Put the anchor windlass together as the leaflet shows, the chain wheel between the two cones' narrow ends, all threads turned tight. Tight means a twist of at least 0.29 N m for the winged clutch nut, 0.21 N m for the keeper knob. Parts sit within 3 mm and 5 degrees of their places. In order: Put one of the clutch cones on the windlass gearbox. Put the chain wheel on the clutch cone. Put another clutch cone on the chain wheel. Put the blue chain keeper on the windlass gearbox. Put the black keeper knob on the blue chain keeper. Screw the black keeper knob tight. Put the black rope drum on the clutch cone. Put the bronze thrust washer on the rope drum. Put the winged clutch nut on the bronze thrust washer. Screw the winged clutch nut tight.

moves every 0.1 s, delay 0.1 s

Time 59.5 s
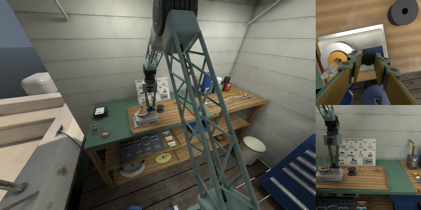C533 R485639453500600500600500500030e514487361

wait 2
R500500500500518500500
R500500500500535500500
R500500500500540500500
R500500500500540500500
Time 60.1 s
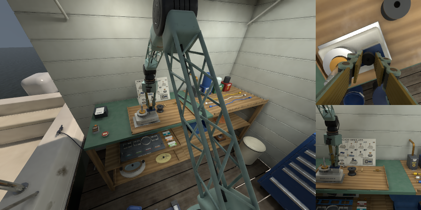C533 R485639453500600500597500474030e514487361

R500500500500540500500
R500500500500540500500
R500500500500540500500
R500500500500540500500
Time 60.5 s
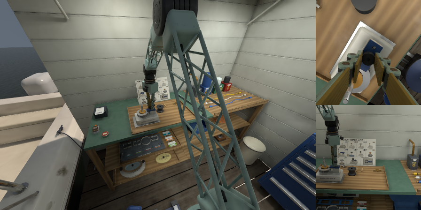C533 R485639453500600500564500423030e514487360

R500500500500540500500
R500500500500540500500
R500500500500540500500
R500500500500539500500
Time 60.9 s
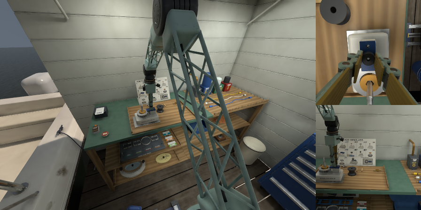C533 R485639453500600500508500400030e514486360

R500500500500539500500
R500500500500540500500
R500500500500540500500
R500500500500540500500
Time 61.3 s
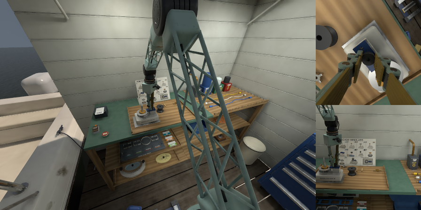C533 R485639453500600500449500414030e514486360

R500500500500541500500
R500500500500541500500
R500500500500540500500
R500500500500540500500
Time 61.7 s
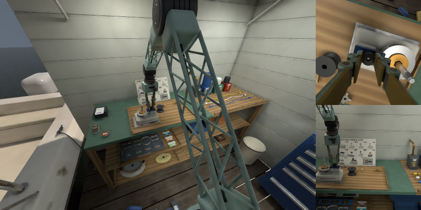C533 R485639453500600500408500460030e514487360

R500500500500541500500
R500500500500541500500
R500500500500540500500
R500500500500540500500
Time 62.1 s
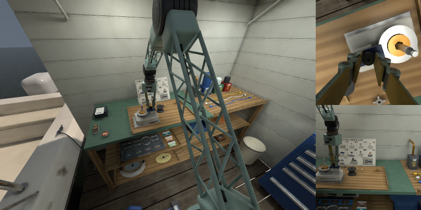C533 R485639453500600500402500521030e514487360

R500500500500541500500
R500500500500541500500
R500500500500540500500
R500500500500540500500
